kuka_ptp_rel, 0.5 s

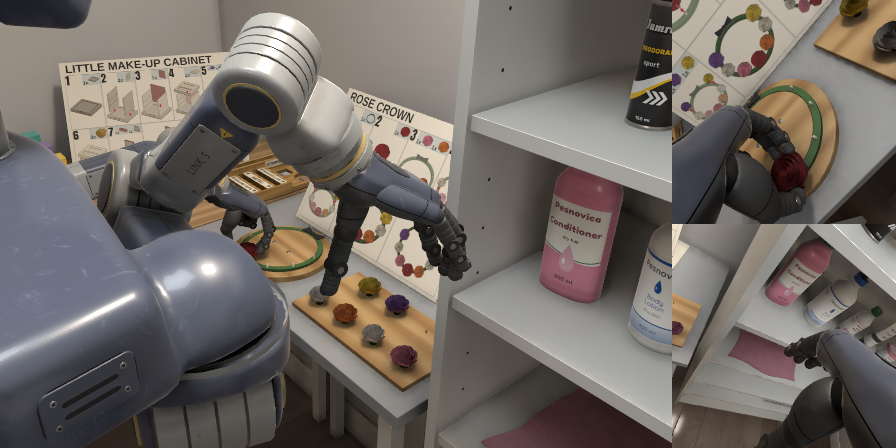R joints -62 97 23 127 -112 -111 -48, 300 -210 337, 0 0 -100, 91 -42 0, 96, tips 15 -12 123, 21 106 124, 4 106 125, -13 107 122, -28 104 102. L joints 63 66 -79 84 67 -63 -8, 557 308 45, -4 4 -100, -92 40 5, 37, tips 15 -19 124, 24 -70 125, 6 -72 125, -10 -42 57, -22 -41 52. Torso joints 520. Base. Camera -132 -530 678, 66 59 -48, 67 -75 0

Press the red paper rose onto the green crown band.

R: PTP_REL {A1 0.01, A2 -0.17, A3 0.17, A4 -0.14, A5 0.22, A6 -0.02, A7 0.27}
L: PTP_REL {A1 -0.16, A2 -0.55, A3 -0.23, A4 -0.59, A5 -0.31, A6 0.50, A7 -0.39}
L: GRIP(21.8)
L: SET_thumb({thumb_x -0.2, thumb_y -2.0, thumb_z -0.1})
L: SET_index({index_x -0.6, index_y 1.7, index_z 0.0})
L: SET_middle({middle_x 0.3, middle_y 1.2, middle_z 0.7})
L: SET_ring({ring_x 0.1, ring_y -1.0, ring_z -1.1})
L: SET_little({little_x 0.0, little_y -0.9, little_z -1.2})
